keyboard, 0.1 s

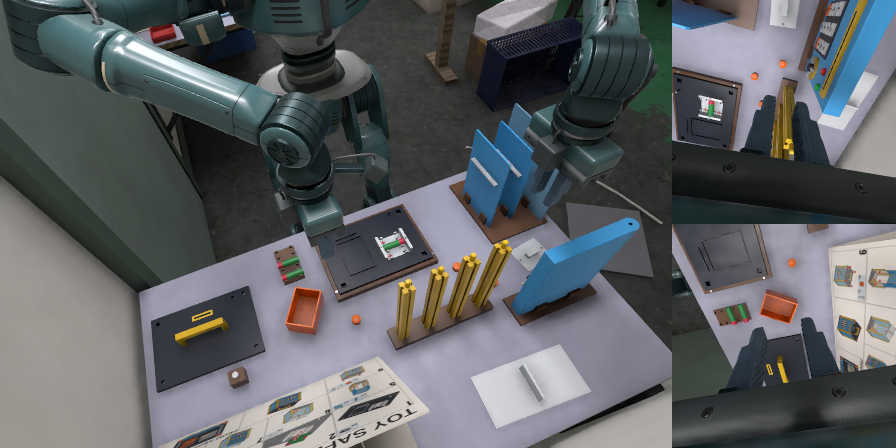R -69 486 319, 1 100 -1, 36 -1 -93, 34. L 271 492 388, 0 100 -1, 39 -1 -92, 18. Base. Camera 768, -8 81 58, 100 10 0

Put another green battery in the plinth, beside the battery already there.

R> a10 f19 w10 x12
